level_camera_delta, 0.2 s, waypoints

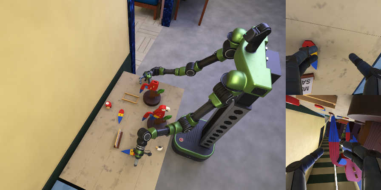R 38 1244 1002, -31 0 -95, 90 31 -30, 44, tips 0 -31 146, 12 29 146, -12 30 147. L -13 1264 324, -13 98 -17, -25 -20 -95, 71, tips 0 45 145, 12 -43 147, -12 -43 147. Base. Camera 1366, 2 82 58, 100 -2 0

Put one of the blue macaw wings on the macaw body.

R500500500500500500501t500499500i500501500m500500500 L496521548513505490501t500500500m500500500 B500500500
